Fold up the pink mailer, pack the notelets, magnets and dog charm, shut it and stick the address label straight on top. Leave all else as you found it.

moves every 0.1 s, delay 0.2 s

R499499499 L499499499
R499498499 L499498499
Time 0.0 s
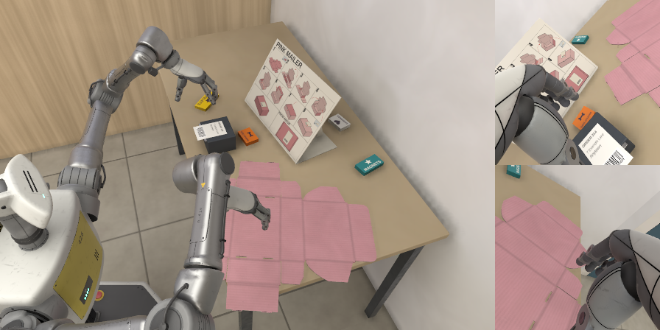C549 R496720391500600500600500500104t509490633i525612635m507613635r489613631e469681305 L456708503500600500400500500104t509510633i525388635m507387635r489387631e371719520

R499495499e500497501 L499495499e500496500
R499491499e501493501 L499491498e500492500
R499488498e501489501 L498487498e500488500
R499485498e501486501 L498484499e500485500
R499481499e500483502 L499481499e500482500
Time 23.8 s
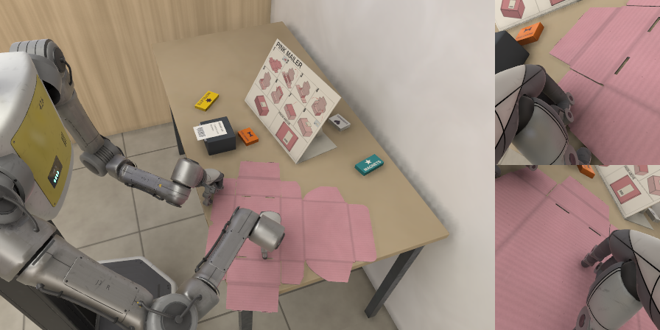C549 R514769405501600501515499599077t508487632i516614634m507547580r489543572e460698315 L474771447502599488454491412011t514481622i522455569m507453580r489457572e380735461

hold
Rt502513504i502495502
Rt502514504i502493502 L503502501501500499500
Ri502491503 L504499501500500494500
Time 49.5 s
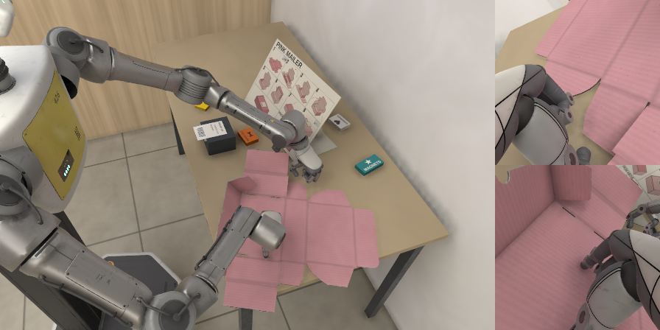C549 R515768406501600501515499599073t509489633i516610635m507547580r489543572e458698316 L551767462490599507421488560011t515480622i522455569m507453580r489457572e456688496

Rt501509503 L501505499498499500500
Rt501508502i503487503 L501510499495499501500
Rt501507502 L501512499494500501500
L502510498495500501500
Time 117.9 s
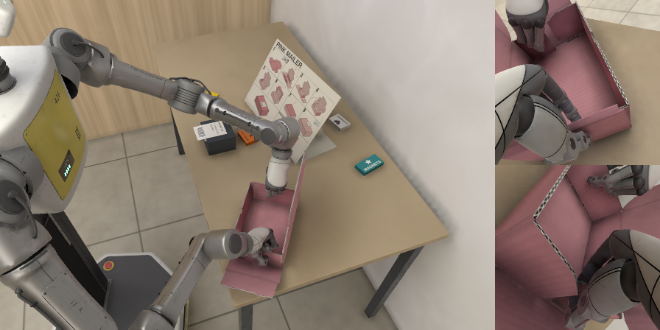C549 R517763385544588480542499591000t518541622i520555622m507550565r489547560e436710301 L520758444494598518512483598000t517460632i518437632m507451568r489453560e450697494

Rt504529484 Lt503464481
Rt504529484 L499501497t503464481
Rt504529484 L499500498t503464481
Rt504529484 L500500500t503464481
Rt504529484 L500500501t503465481
Rt504529484 L500499501t503466482i505527486
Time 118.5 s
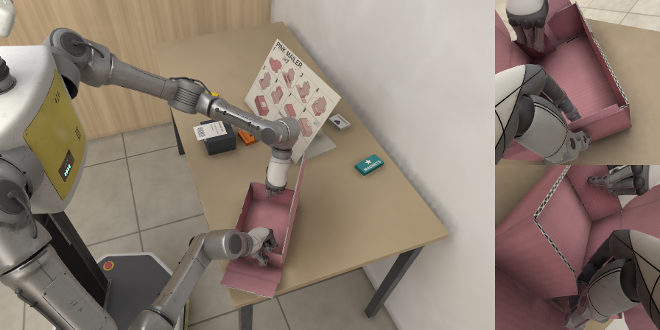C549 R517763385544588480542499591000t518541622i520555622m507550565r489547560e436710301 L520758444494598518511483598000t517459632i518436632m507451568r489453560e450697494

Rt504529484 Lt502468484i505526487
Rt504529484 Lt500476489i503519492m500500499r500500499
Rt504529484 Lt499483493i503512495m500499498r500499498
Rt504529484 Lt499482493i503514495m500500499r500500499
Rt504529484 Lt498482493
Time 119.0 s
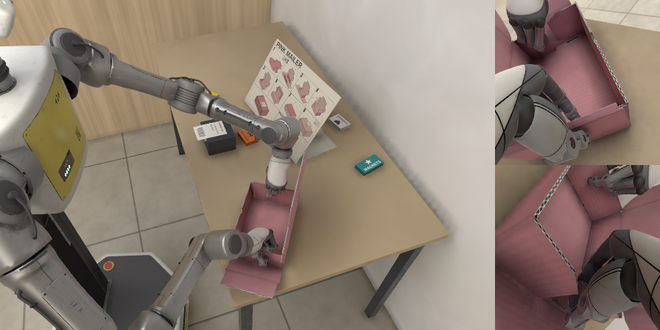C549 R517763385544588480542499591000t518541622i520555622m507550565r489547560e436710301 L520758444494598518512483598000t517458632i517435633m507451567r489453560e450697494

Rt504529484 Lt497489496i501509497
Rt504529484 L499499500t497489496r500500501
Rt504529484 Lt498485495i502513496
Rt504529484 L499500501t498485495m500500501
Rt504529484 Lt497485495i501513496
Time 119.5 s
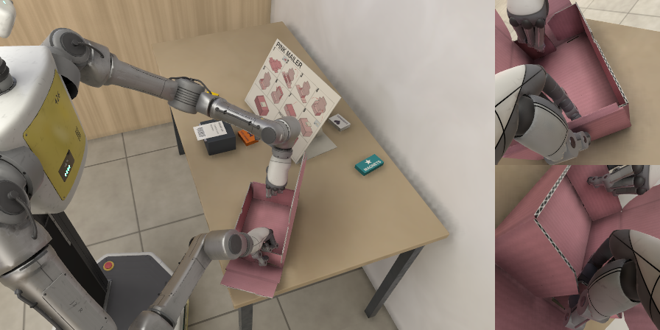C549 R517763385544588480542499591000t518541622i520555622m507550565r489547560e436710301 L520758444494598518512483598000t517458633i519434633m507451567r489453560e450697494

Rt504529484 Lt498483494i501516494
Rt504529484 Lt498481492i502517493
Rt504529484 Lt497487495i502511496m500500499r500500499
Rt504529484 Lt496495498i501504499
Rt504529484 L499501500t495495498
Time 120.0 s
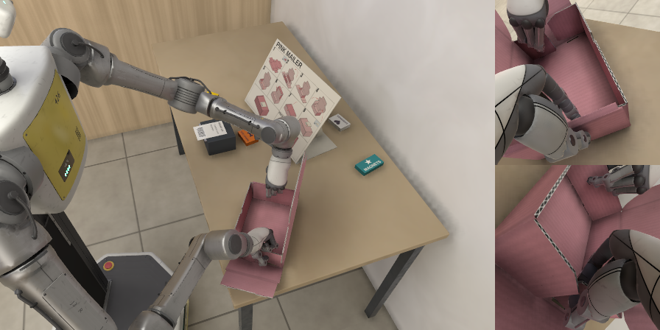C549 R517763385544588480542499591000t518541622i520555622m507550565r489547560e436710301 L520758444494598518512483598000t517457633i518434633m507451568r489453560e450697495

Rt504529484 L499503500t495495498i500504499r500500501
Rt504529484 L499505500t495495499m500500501
Rt504529484 L500506500t495495498
Rt504529484 Lt496494498
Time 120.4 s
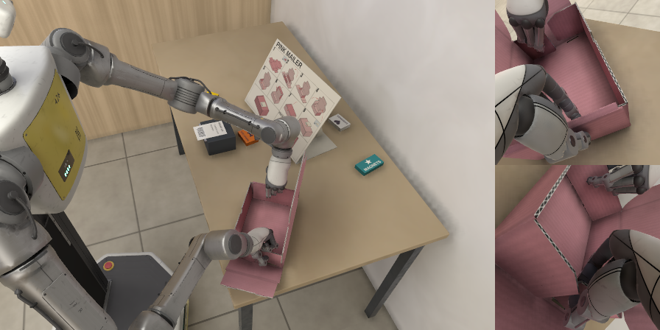C549 R517763385544588480542499591000t518541622i520555622m507550565r489547560e436710301 L520758444494598518512483598000t517458633i518433633m507451567r489453559e450697495

Rt504529484 Lt496495498
Rt504529484 Lt496495499i500502500
Rt504529484 Lt496495499
Rt504529484 Lt497493498i501506499m500500502r500501501
Rt504529484 L500502501t499480492i503518493m500501504r500501502
Rt504529484 Lt501466483i505531485
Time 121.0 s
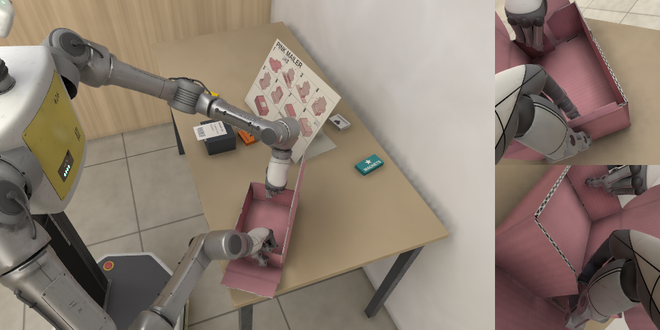C549 R517763385544588480542499591000t518541622i520555622m507550565r489547560e436710301 L520759444495598518512483598001t517459634i518433634m507451566r489453560e450698494

Rt504529484 L499501501t502462479i505534481m500500502
Rt504529484 L499500501t502461479i505533482r500500499
Rt504529484 L499499501t502461479m500500501
Rt504529484 L499498501t502462479
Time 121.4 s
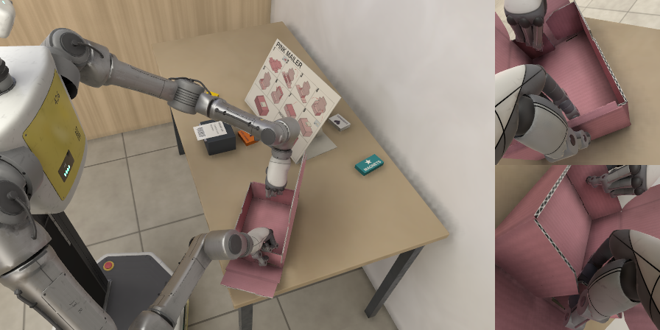C549 R517763385544588480542499591000t518541622i520555622m507550565r489547560e436710301 L520759444495598518512483598000t517457633i519437633m507451567r489454562e450698494

Rt504529484 Lt502462479
Rt504529484 Lt502462479
Rt504529484 Lt501462479
Rt504529484 Lt501462479
Rt504529484 Lt501462479i505532481
Rt504529484 L500501500t501462479
Rt504529484 L500503500t501462479m500501500
Rt504529484 L500505500t501462479r500499499
Rt504529484 L500507501t501462479i505532482
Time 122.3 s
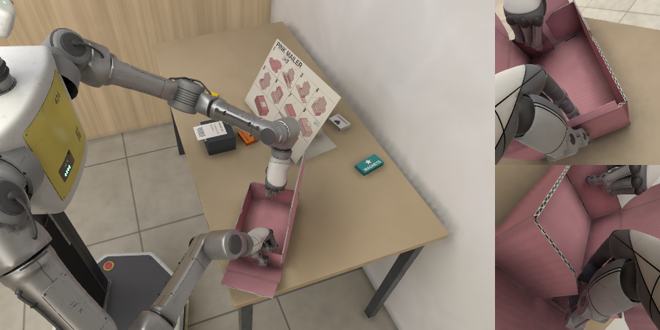C549 R517763385544588480542499591000t518541622i520555622m507550565r489547560e436710301 L520759444495598518512482598000t517457633i519437633m507450567r489454561e450698494

Rt504529484 L500509501t501462479
Rt504529484 L500512501t501462478
Rt504529484 L500514501t505460477i505529484
Rt504529484 L500515502t506460477
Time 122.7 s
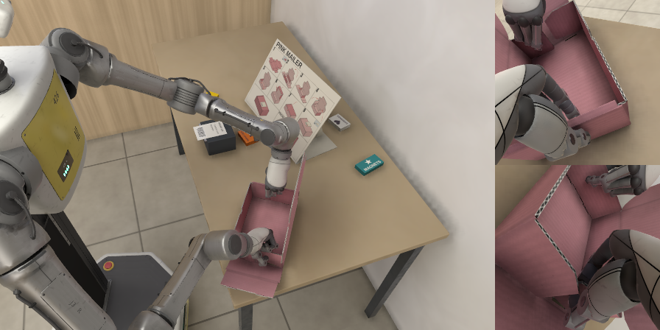C549 R517763385544588480542499591000t518541622i520555622m507550566r489547560e436710301 L520759444495598518512482598000t517457633i519438632m507450566r489453560e450698494

Rt504529484 L500515502t506459477i505527485
Rt504529484 Lt506459477
Rt504529484 Lt506459477
Rt504529484 Lt506459477
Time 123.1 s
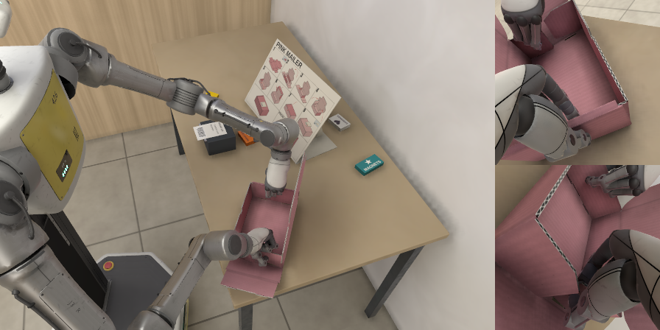C549 R517763385544588481542499591000t518541622i520555622m507550566r489547560e436710301 L520760444496598519512482598000t517458634i518440632m507451565r489453560e450698493

Rt504529484 Lt506459477
Rt504529484 Lt506459477
Rt504529484 Lt505461478i504524487
Rt504529484 L500515502t504467484i503518492
Rt504529484 L500516502t503472487i502514494
Rt504529484 L500517502t503475490i502511496
Rt504529484 L500517502t502476491i501508497
Rt504529484 L499518502t502478492i500506498
Rt504529484 L499518502t502478492i500504499
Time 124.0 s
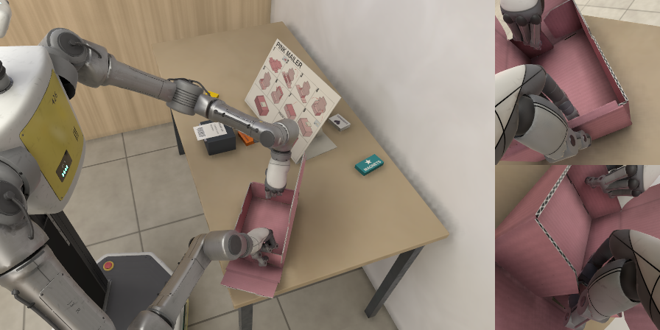C549 R517763385544588481542499591000t518541622i520555622m507550566r489547560e436710301 L520760444496598519512482598000t517460634i519441631m508451564r489453559e450698493

Rt504529484 L499518503t502479492
Rt504529484 Lt502479492i500503499
Rt504529484 Lt502479492i500502499
Rt504529484 Lt502480493
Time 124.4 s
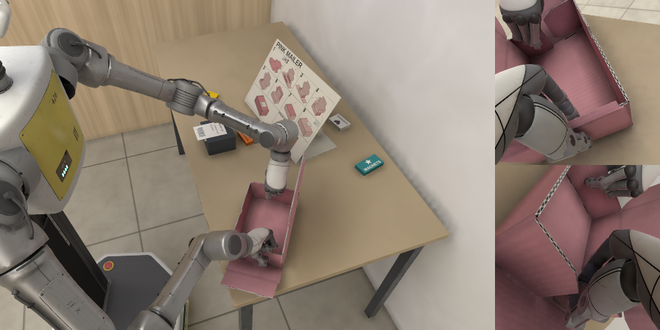C549 R517763385544588481542499591000t518541622i520555622m507550566r489547560e436710301 L520761443497598518512482598000t517461635i518442631m508452562r489453559e450698493

Rt504529484 Lt502480493
Rt504529484 Lt502480493
Rt504529484 Lt502480493i500502500
Rt504529484 Lt502481493i500501500
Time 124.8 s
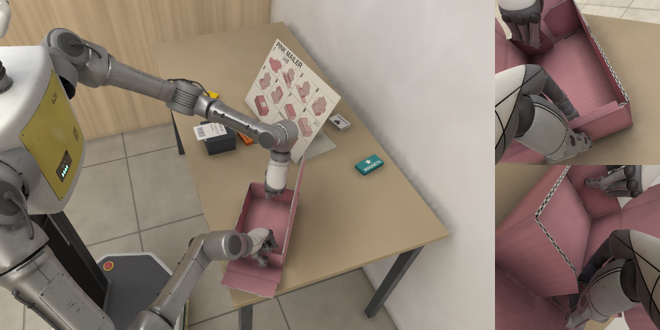C549 R517763385544588481542499591000t518541622i520555622m507550566r489547560e436710301 L520761443498598519512482598000t516462635i518441631m508452562r489453559e450698493

Rt504529484 L499518503t502482494i500500501
Rt504529484 L499520503t502483495i500499501
Rt504529484 L499522504t502484495i500498500
Rt504529484 L499523504t502484495i500499500
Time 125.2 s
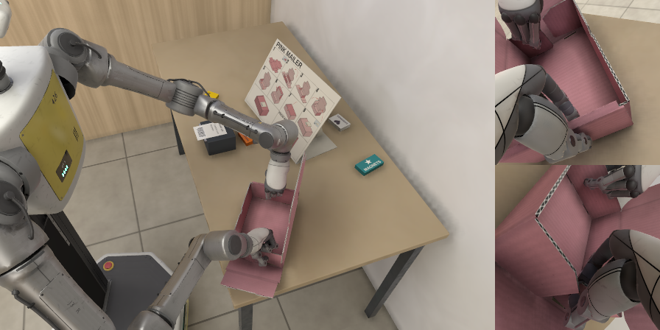C549 R517763385544588481542499591000t518541622i520555622m507550566r489547560e436710301 L520761443498598519512482598000t516462635i518441632m508452562r489453559e450698493

Rt504529484 L498523505t502484495i500499500r500500502
Rt504529484 L498523505t502483495i500499500
Rt504529484 Lt502484495i500499500
Rt504529484 Lt502483495
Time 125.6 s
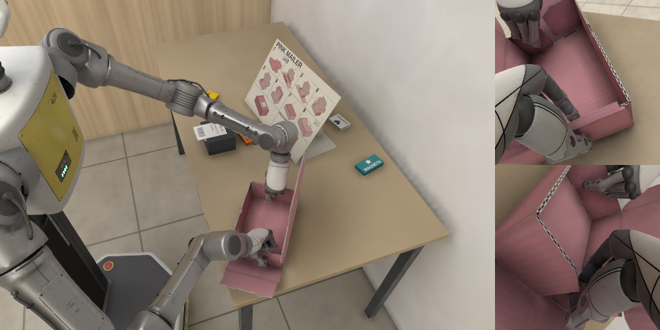C549 R516763385544588481542499591000t518541622i520555622m507550566r489547560e436710301 L520762443499598519512481597002t516464635i518439632m508452561r489453557e450699493

Rt504529484 Lt502483495
R501507500500501501500t504529484 Lt502483495
Rt504529484 Lt502483495
Rt504529484 Lt502483495
R502501501500500500500t504529484 L502502501500500500500t502483495
Rt504529484 Lt502483495
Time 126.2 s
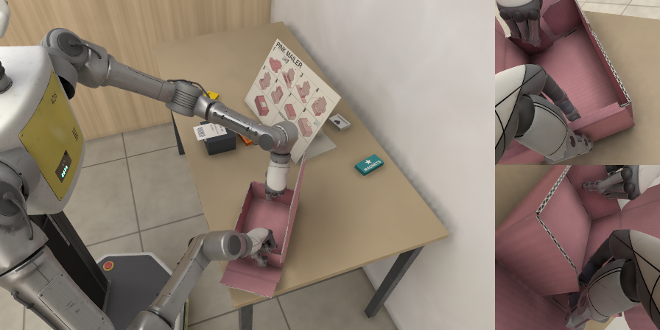C549 R516763385544588481542499591000t518541622i520555622m507550566r489547560e436710301 L520762443499598519512481597003t516464635i518438632m508452561r489453557e450699492

Rt504529484 Lt502485495
Rt504529484 Lt502485495
Rt504529484 Lt502485495
Rt504529484 Lt502485496
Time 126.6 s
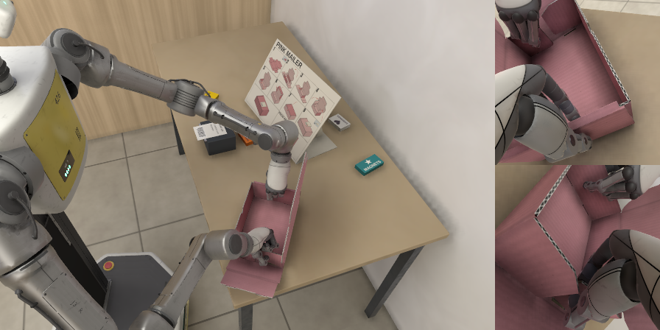C549 R517763385544588480543499590000t518541622i520555622m507550566r489547560e436710301 L521761443501598520512480597001t516462635i518438632m508451563r489453560e449699494

Rt504529484 Lt502485496
Rt504529484 Lt502485495
Rt504529484 Lt502485495
Rt504529484 Lt502485495
Rt504529484 Lt502485495
Rt504529484 Lt502485495
Rt504529484 Lt502485495
Rt504529484 Lt502485495
Rt504529484 Lt502485495
Rt504529484 Lt502485495
Rt504529484 Lt502485495
Rt504529484 Lt502485495
Rt504529484 Lt502485495
Rt504529484 Lt502485495
Rt504529484 Lt502485495
Rt504529484 Lt502485495
Rt504529484 Lt502485495
Rt504529484 Lt502485495
Rt504529484 Lt502485495
Rt504529484 Lt502485495
Rt504529484 Lt502485495
Rt504529484 Lt502485495
Rt504529484 Lt502485495
Rt504529484 Lt502485495
Rt504529484 Lt502485495
Rt504529484 Lt502485495
Rt504529484 Lt502485495
Rt504529484 Lt502485495
Rt504529484 Lt502480493i500504499m499500505r500501501
Rt504529484 L498508500t503472489i502512496
Rt504529484 L498511501t503472489i502512496
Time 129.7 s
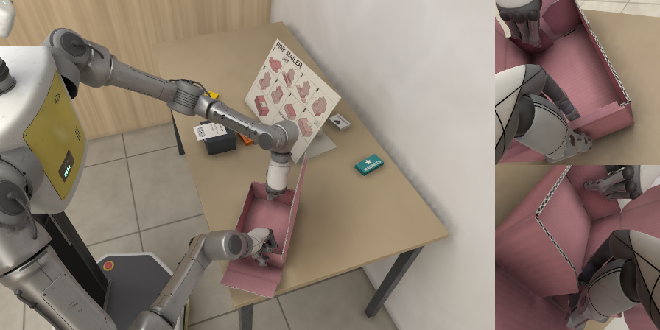C549 R517763385544588481543499590000t518542622i520555622m507550566r489547560e436710301 L521761443500598520512480597001t516462635i518439632m507451563r489453560e449699493

Rt504529484 L498513501t504470488i502511496
Rt504529484 L497515501t504470488m500500505
Rt504529484 L497518502t504470488
Rt504529484 L497520502t504470488r500500501
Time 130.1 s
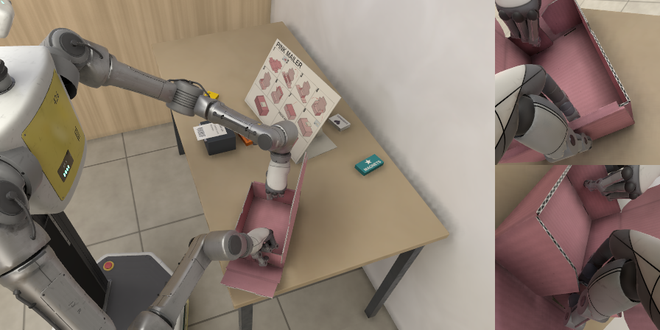C549 R517763385544587481542499591000t518542622i520555623m507550566r489547560e436710301 L521761443502598520512480597000t516462635i519443631m507452562r489454560e449699493

Rt504529484 L496522503t504469488
Rt504529484 L496523503t504469488
R500502502t504529484 Lt504469488r500500501
Rt504529484 Lt504469488
